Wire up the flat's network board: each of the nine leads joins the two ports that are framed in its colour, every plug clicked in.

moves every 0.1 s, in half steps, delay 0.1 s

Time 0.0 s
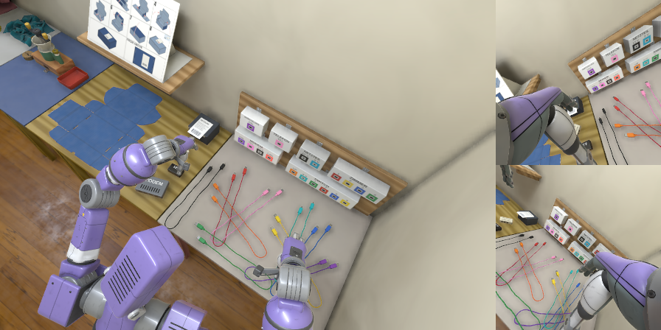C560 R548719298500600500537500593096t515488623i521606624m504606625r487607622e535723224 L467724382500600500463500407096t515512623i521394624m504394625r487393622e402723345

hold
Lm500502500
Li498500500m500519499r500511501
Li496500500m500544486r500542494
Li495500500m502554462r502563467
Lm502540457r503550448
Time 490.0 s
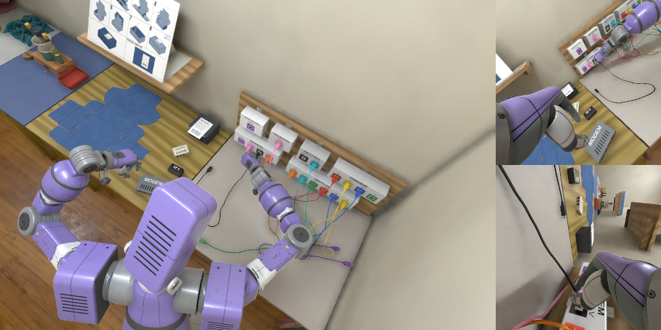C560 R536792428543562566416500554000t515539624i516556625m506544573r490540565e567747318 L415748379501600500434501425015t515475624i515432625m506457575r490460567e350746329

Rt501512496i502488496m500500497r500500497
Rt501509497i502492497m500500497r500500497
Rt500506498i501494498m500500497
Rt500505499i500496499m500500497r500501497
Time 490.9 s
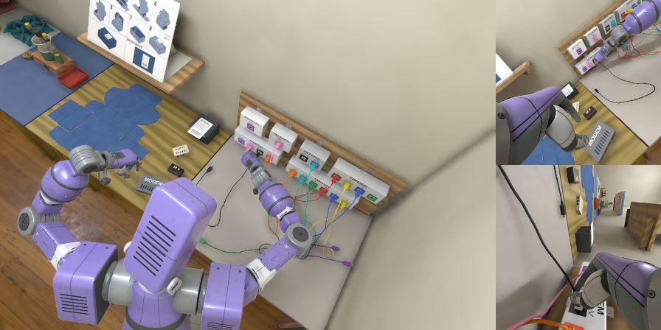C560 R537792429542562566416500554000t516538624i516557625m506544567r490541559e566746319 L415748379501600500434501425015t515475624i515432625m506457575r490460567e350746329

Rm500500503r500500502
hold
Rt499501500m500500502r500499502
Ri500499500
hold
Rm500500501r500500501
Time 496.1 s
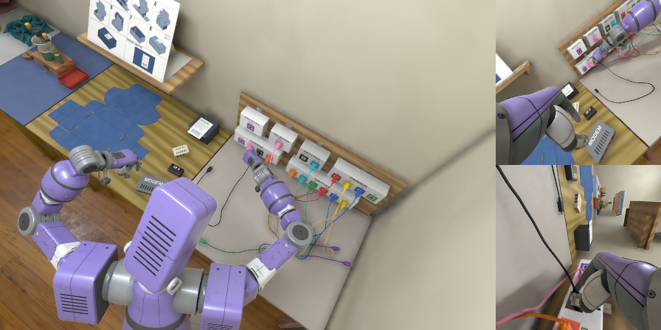C560 R539790431542562566416500554009t516530624i516563625m507543572r490540564e566745320 L415748379501600500434501425015t515475624i515432625m506457575r490460567e350746329

Rt500497500i499505500m499500502r500500501
Rt500501500i499499500
Ri500497500m500500501
hold
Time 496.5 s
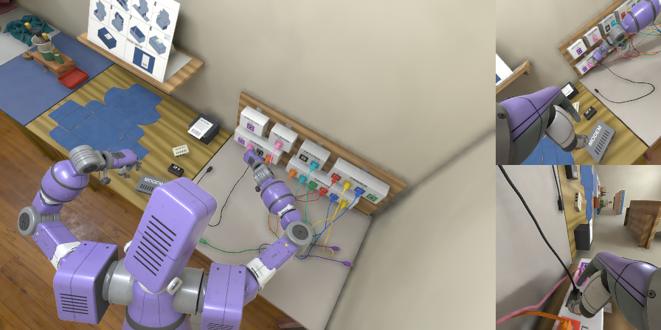C560 R539790431543562566416500554017t515525624i515570625m506543574r490540566e566745320 L415748379501600500434501425015t515475624i515432625m506457575r490460567e350746329

R495492494
R488474484
R475450474
R461428462
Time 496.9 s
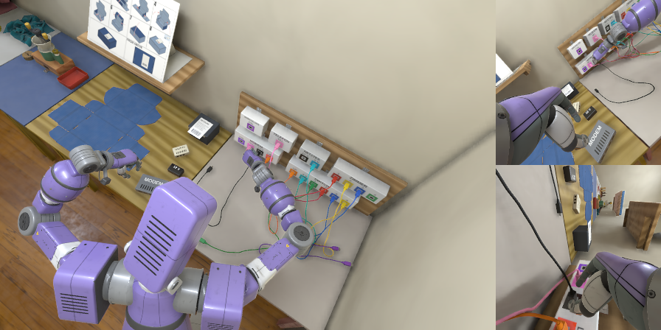C560 R536785428543562566416500554016t515525624i515569625m506543574r490540566e568743318 L415748379501600500434500425015t515475624i515432625m506457575r490460567e350746329

R445422456498500501500
R432426456497502502500e506472501
R420438460494502502500
R411450464494502502500
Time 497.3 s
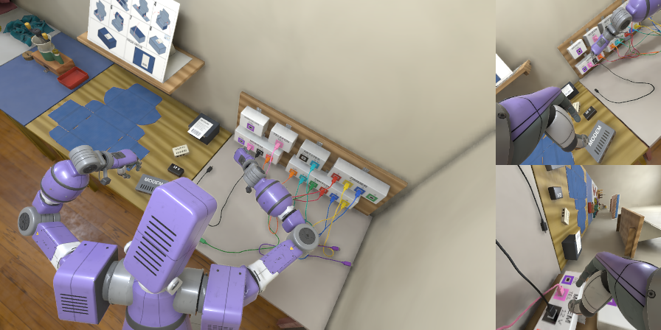C560 R525772420542563565416500555016t515525624i515569625m506543574r490540566e569740317 L415748379501600500434500425015t515475624i515432625m506457575r490460567e350746329

R404464469495504504500
R400480473495504504500
R392500479494504505500
R392518486494504505500e442510556
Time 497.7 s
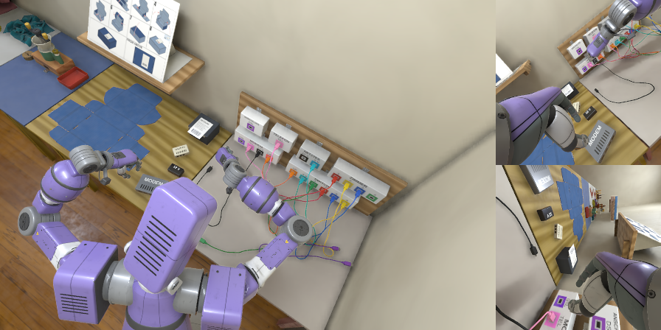C560 R502766413542567561418500557016t515525624i515569625m506543574r490540566e561739327 L415748379501600500434500425015t515475624i515432625m506457575r490460567e350746329

R402540493494504505500
R410556497494502505500
R424576502495502504500
R440590507497502502500
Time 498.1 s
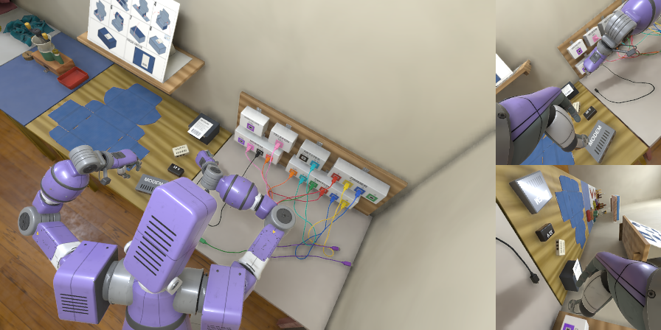C560 R485775412542570558419500559016t515525624i515569625m506543574r490540566e552742334 L415748379501600500434500425015t515475624i515432625m506457575r490460567e350747329

R461594512497502502500
R478588511e473542500
R493574510e485532496
R499560508e491526494
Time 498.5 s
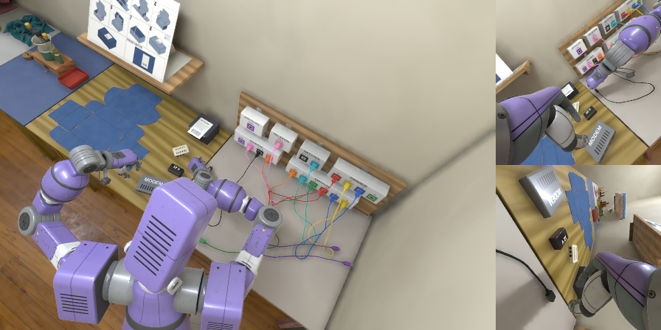C560 R478795415542572556420500560016t515525624i515569625m506543574r490540566e542754337 L415748379501600500434500425015t515475624i515432625m506457575r490460567e350747329

R502540506
hold
R500504500
hold
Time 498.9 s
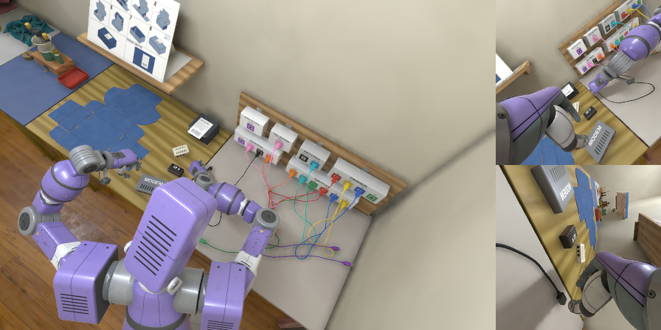C560 R478800415541572556420500560016t515525624i515569625m506543574r490540566e541757336 L415748379501600500434501425015t515475624i515432625m506457575r490460567e350747329

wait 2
R506510508500496500500
R512522513500494500500
R518534517500494500500
R516538518500494500500
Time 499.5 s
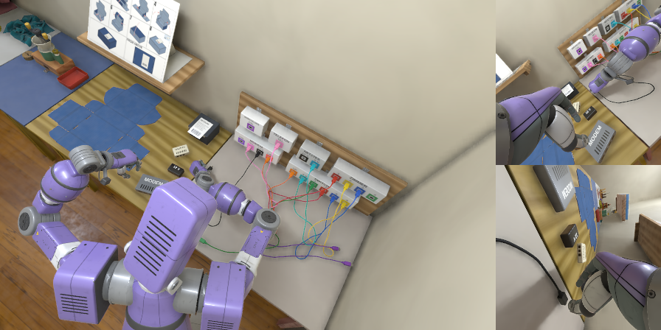C560 R479803417540572557418500558016t515525624i515569625m506543574r490540566e542758335 L415748379501600500434501425015t515475624i515432625m506457575r490460567e350747329

R512536516
R508530511500498500500
R506522508
R505512506
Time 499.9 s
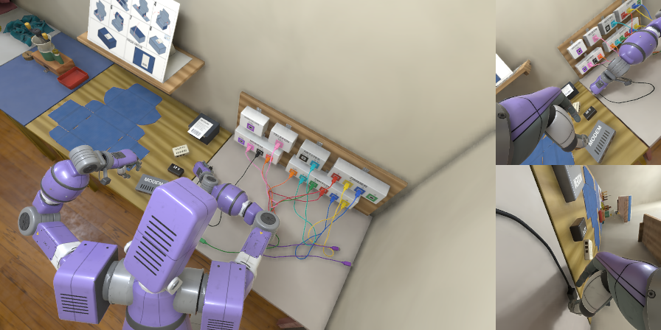C560 R482810420539572558417500556016t515525624i515569625m506543574r490540566e541760334 L415748379501600500434500425015t515475624i515432625m506457575r490460567e350747329

R501506504
hold
hold
Rt500502500i500497500
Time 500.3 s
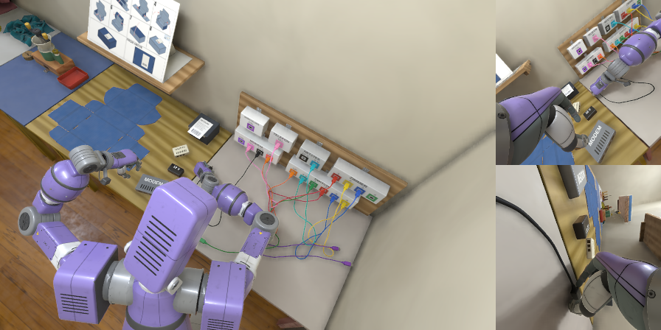C560 R482811421539572558417500556016t515525624i515569626m506543574r490540566e541760334 L415748379501600500434501425015t515475624i515432625m506457575r490460567e350747329

Rt500504500i500495500
Rt500504500i500495500
Rt500504500i500494500
Rt500504500i500494500
Rt500504500i501494500
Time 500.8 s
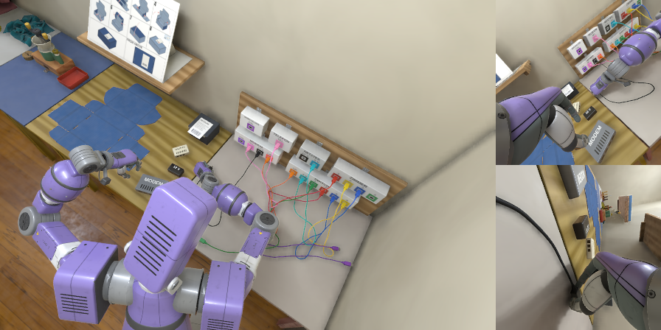C560 R482811421539572558417500556008t515530624i515562626m506543574r490540566e541760334 L415748379501600500434501425015t515475624i515432625m506457575r490460567e350747329

Rt500504500i501493500
Rt500501500i500496499
Rt501506498i502492497m500500498r500500499
Rt501512496i502488495m500500497r500500497
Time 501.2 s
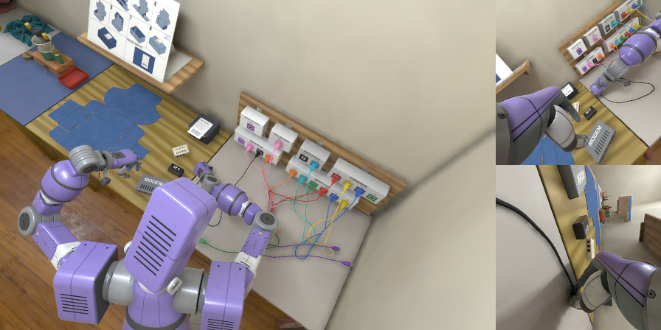C560 R482811421538572558417500556005t515531625i516559626m506543574r490540566e541760334 L415748379501600500434501425015t515475624i515432625m506457575r490460567e350747329

Rt501508498i501493498m500500497
Rm500500497r500500497
Rm500500497r500500497
Rt501507498m500500497
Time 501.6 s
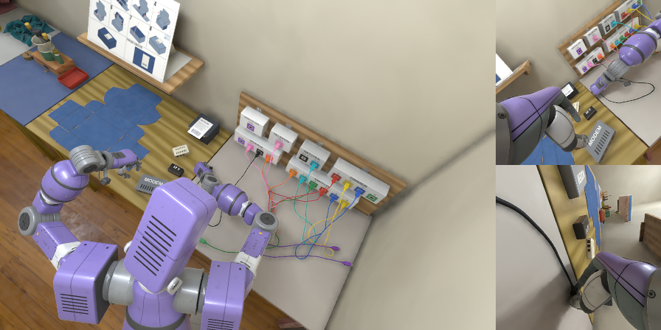C560 R482811421539572558417500556004t515532624i516558626m507544570r490540562e541760334 L415748379501600500434501425015t515475624i515432625m506457575r490460567e350747329

Rm500500497r500501497
hold
Rm500500497r500501498
R501496502
R500488500m500501498r500501499
R500472500
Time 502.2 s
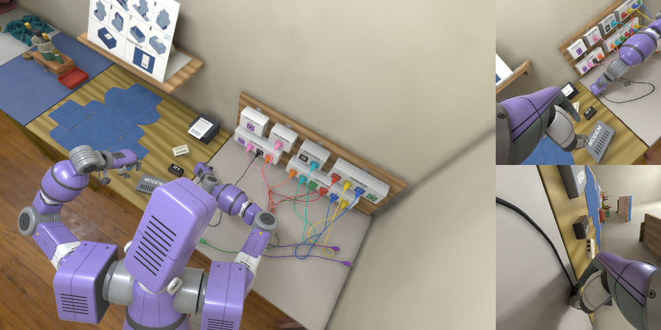C560 R482811421539572558417500556004t515532624i516558626m507544566r490541558e541760334 L415748379501600500434501425015t515475624i515432625m506457575r490460567e350747329

R500460500
R501454502e510470507
R500456500
R500468500
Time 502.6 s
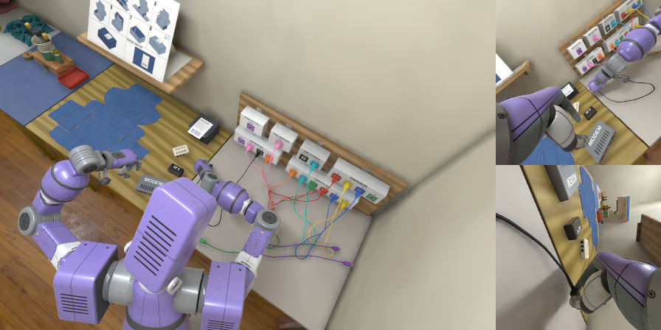C560 R482802421539572558417500556005t515532624i516558626m507545565r490542558e543755336 L415748379501600500434501425015t515475624i515432625m506457575r490460567e350746329

hold
hold
hold
R508480494t501511497i502490496m500500499r500500499
